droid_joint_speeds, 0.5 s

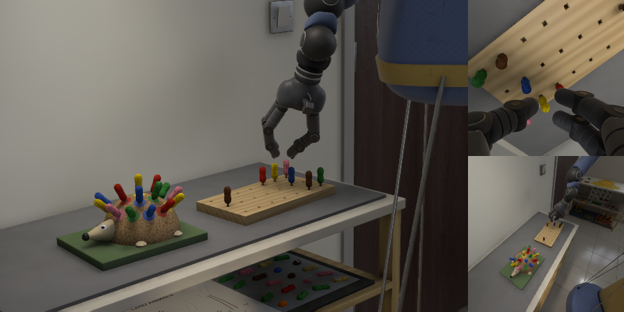R joints 72 91 -113 129 -39 -40 90, 455 -566 923, 34 -14 -93, 89 38 26, 18, tips 0 -20 176, 15 20 179, -15 19 178. Torso joints 902. Base. Camera 55 1146 1357, 28 -93 -25, -96 -28 -3

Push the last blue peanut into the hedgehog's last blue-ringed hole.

[-0.06, 0.01, -0.04, -0.03, 0.12, -0.05, -0.12, 0.89, 0.000, 0.000, 0.000, 0.000, 0.000, 0.000, 0.000, 0.000, 0.000, 0.000, 0.000, 0.000, 0.000]
